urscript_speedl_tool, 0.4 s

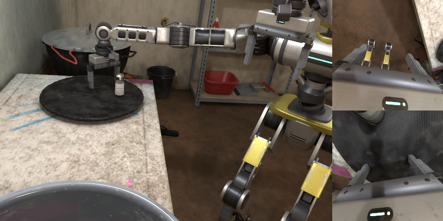R -209 485 1101, 0 100 0, -73 0 -69, 110. L 271 209 653, 0 100 0, -78 0 63, 110. Camera 522, 5 47 88, 100 -10 0

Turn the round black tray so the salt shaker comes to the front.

speedl(in_tool([-0.003, 0.000, -0.003, 0.00, 0.00, -0.05]), a=5) # right
rq_move(0) # right
speedl(in_tool([0.000, 0.000, 0.000, 0.00, 0.00, 0.00]), a=5) # left
rq_move(0) # left
